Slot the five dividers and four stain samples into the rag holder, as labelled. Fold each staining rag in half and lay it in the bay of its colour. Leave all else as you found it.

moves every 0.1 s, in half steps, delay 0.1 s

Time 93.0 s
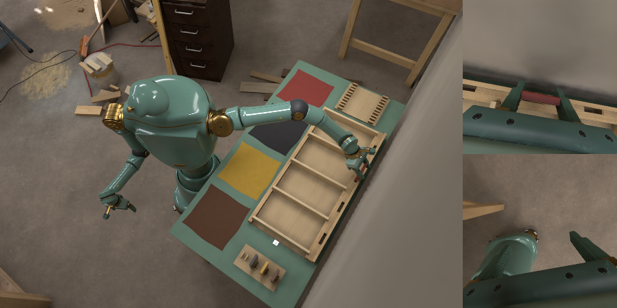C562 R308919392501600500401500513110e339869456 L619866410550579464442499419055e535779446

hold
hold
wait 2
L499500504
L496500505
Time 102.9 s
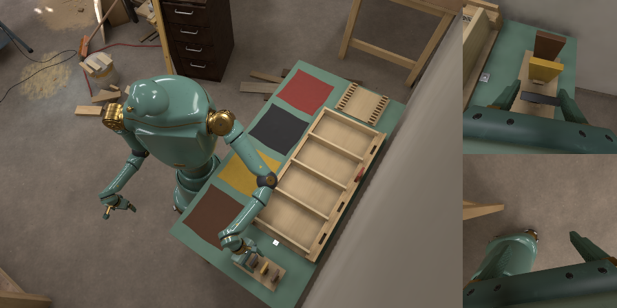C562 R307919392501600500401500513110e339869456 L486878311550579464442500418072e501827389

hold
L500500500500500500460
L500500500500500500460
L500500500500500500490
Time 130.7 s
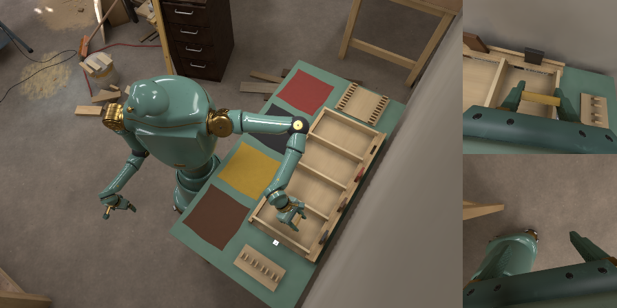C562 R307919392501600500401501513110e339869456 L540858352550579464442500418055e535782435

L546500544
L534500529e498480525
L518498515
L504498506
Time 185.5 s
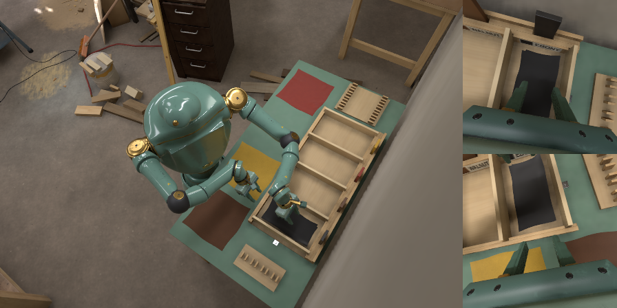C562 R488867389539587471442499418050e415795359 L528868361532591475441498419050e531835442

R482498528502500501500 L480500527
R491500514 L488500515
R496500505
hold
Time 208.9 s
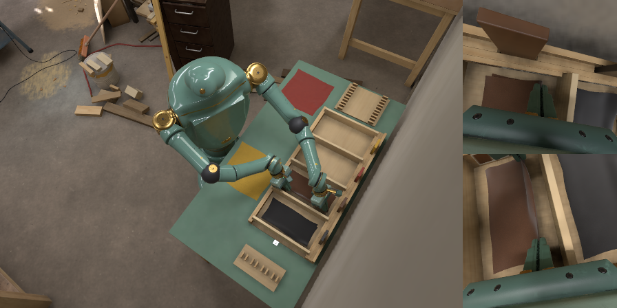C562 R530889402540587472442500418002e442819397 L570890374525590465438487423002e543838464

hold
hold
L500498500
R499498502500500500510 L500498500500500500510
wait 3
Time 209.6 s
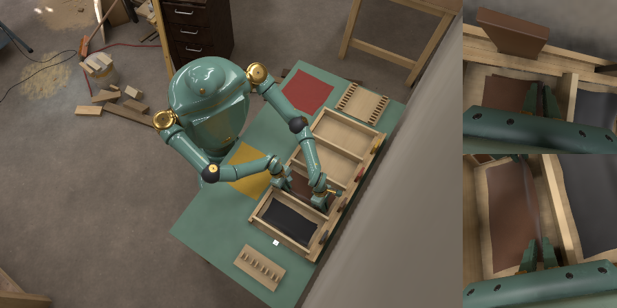C562 R530889402540587472442500418012e442819397 L570890374525590465438487423012e543838464

R500500500500500500512 L499498502500500500512
hold
hold
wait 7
R497490501 L499490502
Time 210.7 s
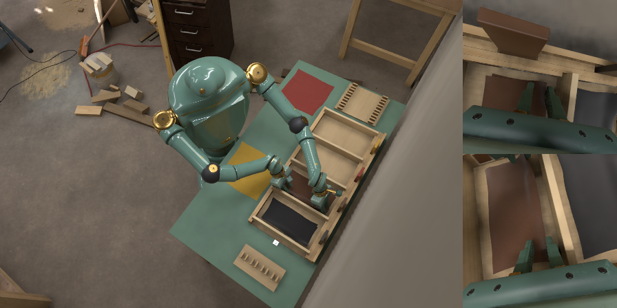C562 R530889402540587472442500418024e442819397 L570890374525590465438487423024e543838464

R497480503 L497480503
R494468504 L494468504
R492458506500500500507 L494458506500500500506
R492446512 L492448510
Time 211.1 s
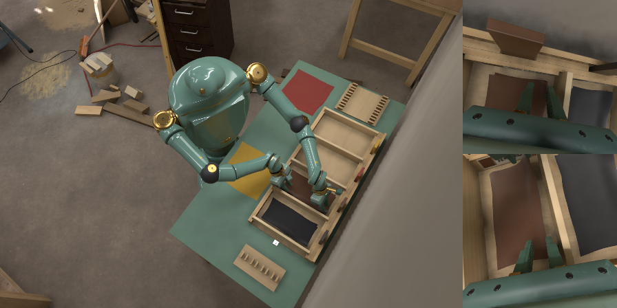C562 R529883403540587472442500418024e441815396 L569884375525590465438487423031e545837465

R490440516500500500512 L490442516500500500505
R488448521 L488448523501498498500
R485462524502500501503e498466495 L486460527503498499504
R483474530 L483474530505498498500
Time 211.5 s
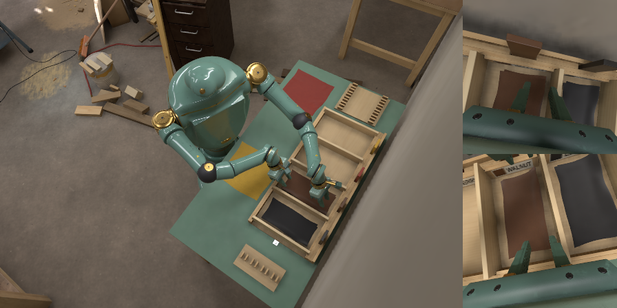C562 R527872407540587472442500418039e440807394 L567873379526590466438488422040e549837469

R479480535500500500504 L479482535508496496503
R473484541 L473484541508496496500
R470486545500500500503 L470486545506496496504
R468488550 L466490550508496496500
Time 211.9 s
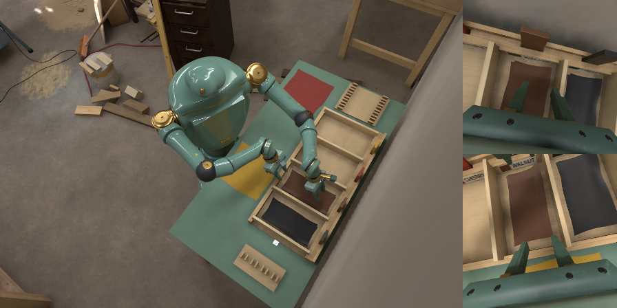C562 R521869415540587472443500418046e439803393 L562869387529591470440493420047e551839473

R465492553500500500503 L465492553508496496500
R465496553 L465494553507498498500e515504524
R467496548 L466498550507498498503e514500522
R474498538 L472500539505498498500
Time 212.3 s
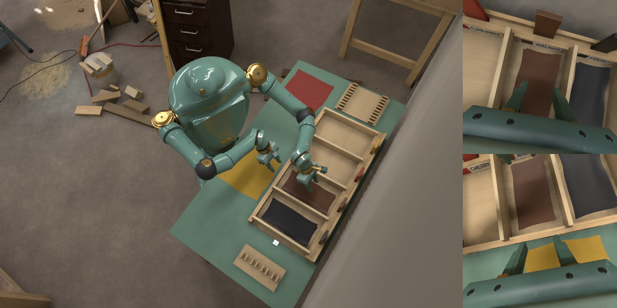C562 R515867425541587472443500418049e440800394 L555868397532591474441498419050e553840478

R482498528 L480500527
R491500514 L489502513503498499500
R496500505 L496500505
hold
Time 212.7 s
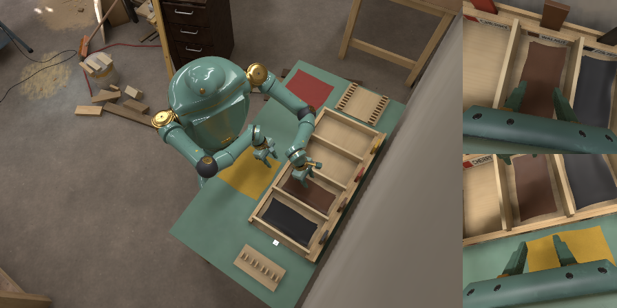C562 R511867430540587472443500418049e441798395 L552868402534591476442500418050e554840480

hold
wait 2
R502498501
hold
hold
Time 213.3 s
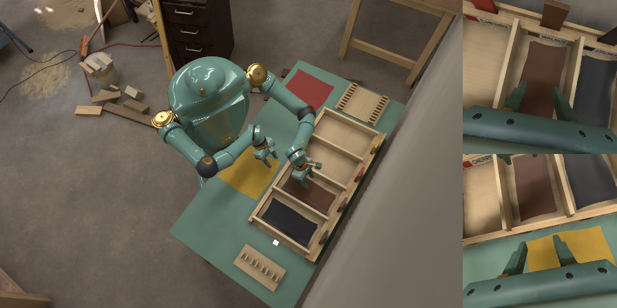C562 R512867430540587472443500418049e441798395 L552868402534591476442500418050e554840480

hold
B498498500
B491493500
B482485500
R494496504 L494494504500500500500 B474477501
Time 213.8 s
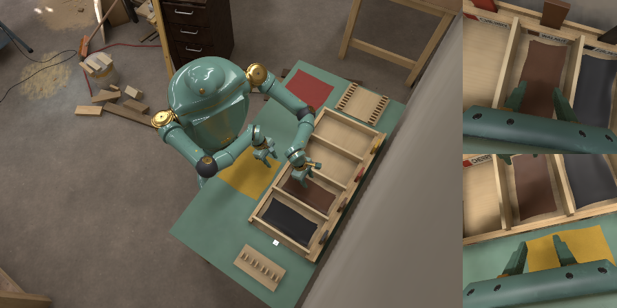C562 R510867430540587472443500418049e439798396 L550869402533591476442500418050e552840481

R495496502500500500500 B467471501
L497498501 B462467501
B460465501
B460465501
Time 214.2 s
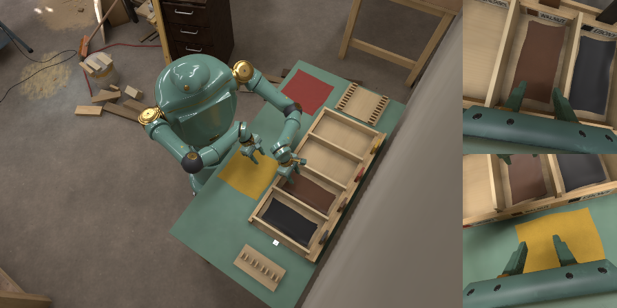C562 R490867437540587472443500418049e417798403 L530868409533591477442500418050e530840489

B461466500
B466470500
B473476501
B481483501
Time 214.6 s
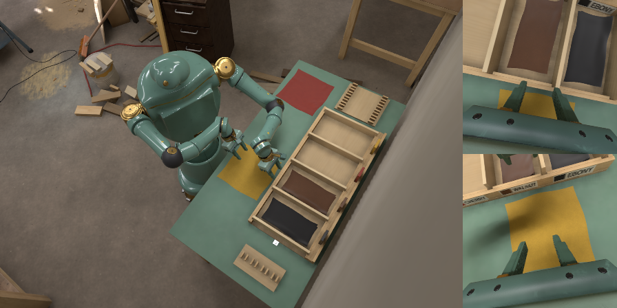C562 R470867444540587472443500418049e399798409 L510868416534591477443500418050e512840495

B490491500
hold
hold
hold
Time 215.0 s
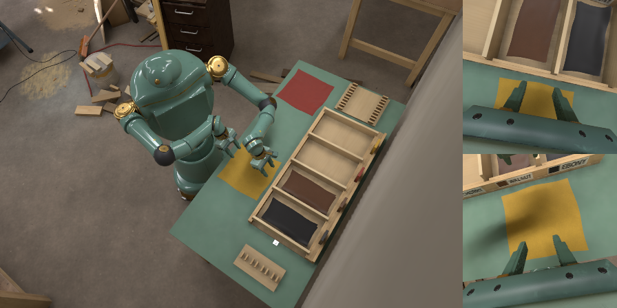C562 R466867445540587472443500418049e396798410 L506868418533591477443500418050e509840496

hold
hold
hold
R497508501 L497508501
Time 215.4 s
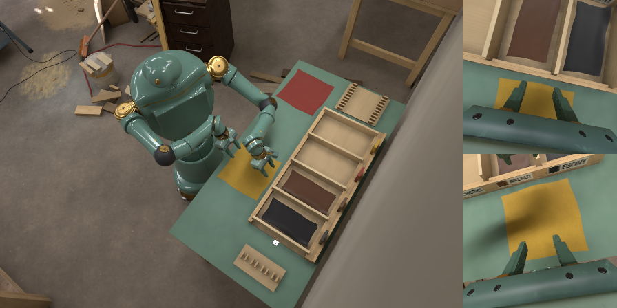C562 R466867445540587472443500418049e396798410 L506868418533591477443500418050e509840496

R493520502 L494520500
R491532501 L492532499
R492540499 L491540501
R491544501 L491544501
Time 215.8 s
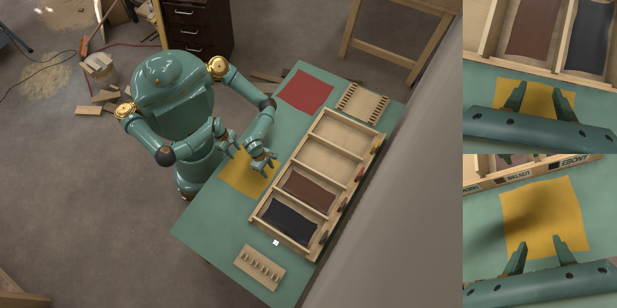C562 R465872445540587472443500418049e396803410 L505873417533591477443500418050e507843497

R493546502 L493546502
R496546501 L496544501
R497544501 L498544499
R499544502 L500546500
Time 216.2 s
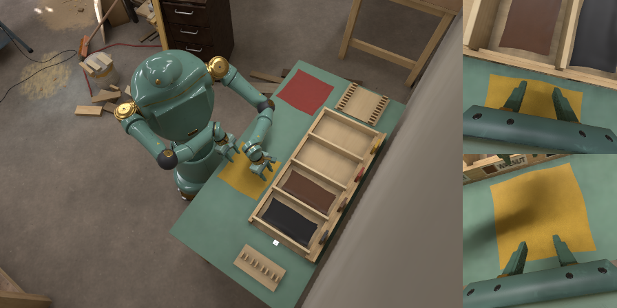C562 R464881445540587472443500418049e396808410 L504882418533591477443500418050e506847498

R499544502 L499542502
R499536502 L499534502
R500526500 L498524499
R498512499 L498512499
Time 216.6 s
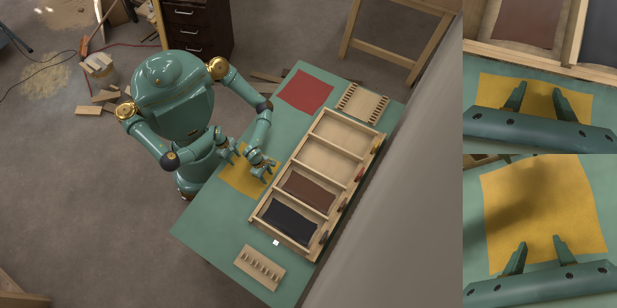C562 R464891446540587472443500418049e396816412 L504892418533591477443500418050e504851500

hold
hold
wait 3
R498500499
hold
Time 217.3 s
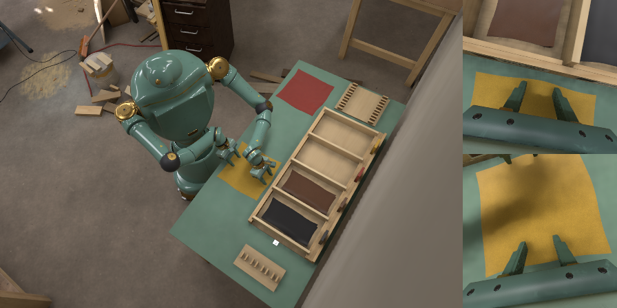C562 R464892445540587472443500418049e396816411 L504893417533591477443500418050e504851500

hold
hold
R499500502 L500502500
R501506503 L502506501
R502510501 L500510500
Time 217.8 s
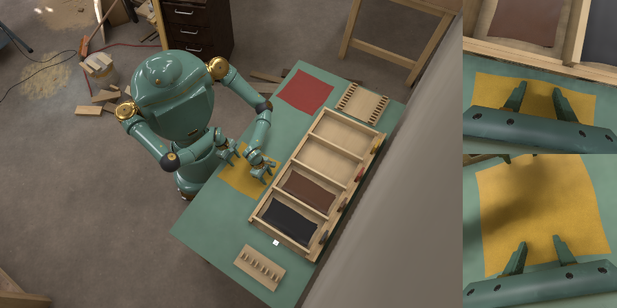C562 R464892445540587472443500418049e396816411 L504893417533591477443500418050e503851500

R503510499 L500512500
R503508499 L501510498
R500506500 L503506499
hold
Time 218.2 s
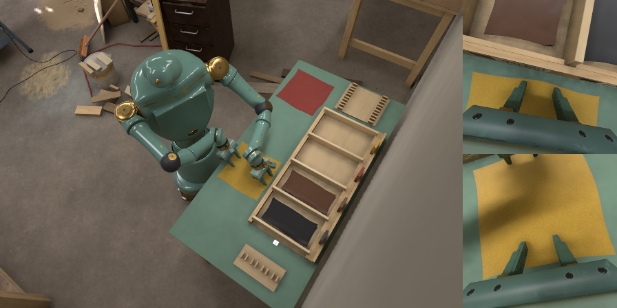C562 R464894445540587472443500418049e396818412 L504895417534591477443500418050e503851500

L502506501500498500500
hold
hold
L500504500500500500500
hold
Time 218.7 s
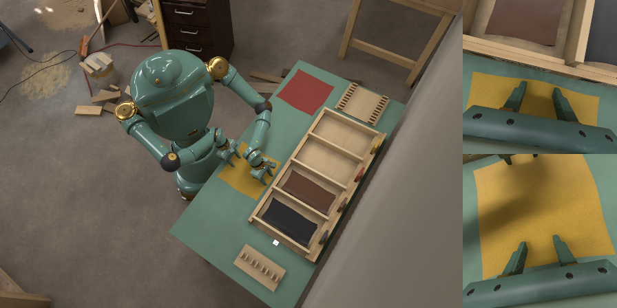C562 R464894445540587472443500418049e396818412 L504895417534591477443500418050e503851500

R500504500 L503506499
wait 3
R500504500500500500496 L502504501500500500495
hold
hold
R500506500
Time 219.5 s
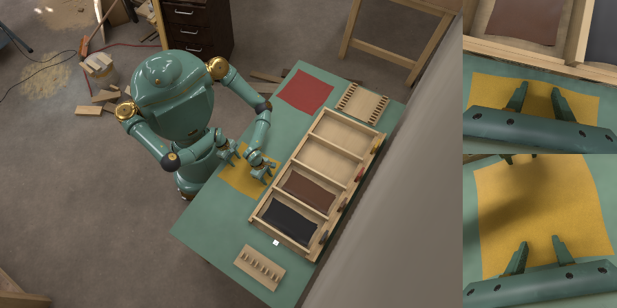C562 R464894445540587472443500418046e396818412 L504895417534591476443500418045e503852500

R500506500502500501495 L501506498500500500495
hold
R500504500502500501497 L500504500
hold
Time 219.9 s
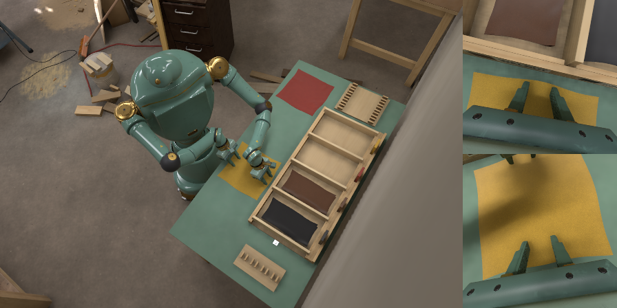C562 R464894445540587472443500418039e396818412 L504895417534591476443500418041e503852500

R502506501500500500496 L500506500500500500495
hold
R501504503 L502506501500500500497
hold
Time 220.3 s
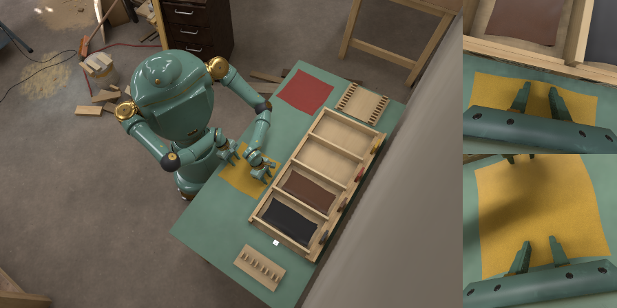C562 R464894445540587472443500418035e396818412 L504895417534591476443500418034e503852500

R500504500502498501495 L502504501500500500497
hold
R500506500 L500506500500500500497
hold
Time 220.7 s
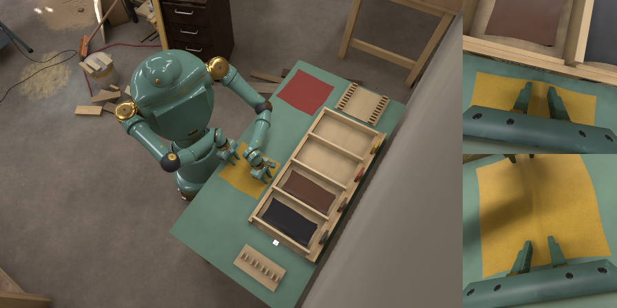C562 R464894445540587472443500418030e396818412 L504895417534591476443500418029e503852500

R500506500500500500495 L500506500502500501497
hold
R500504500500500500497 L502506501500500500497
hold
